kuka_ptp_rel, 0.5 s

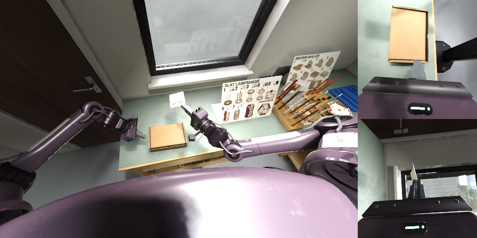R joints 51 61 -113 124 57 -11 -46, 468 -81 335, 85 53 -1, 1 0 100, 0. L joints 36 50 -52 95 -74 -4 28, 422 153 160, -8 -50 -86, -100 4 7, 0. Torso joints 911. Base. Head -8 58. Camera 124 -6 787, 52 -8 -85, -14 -99 0

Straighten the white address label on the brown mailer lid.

R: PTP_REL {A1 -0.02, A2 -0.19, A3 0.05, A4 0.03, A5 0.01, A6 -0.20, A7 -0.19}
R: GRIP(0.4)
L: PTP_REL {A1 -0.07, A2 0.14, A3 0.05, A4 -0.04, A5 0.05, A6 0.16, A7 -0.16}
SET_base({forward 1.1, left 8.5, turn_left -0.11})
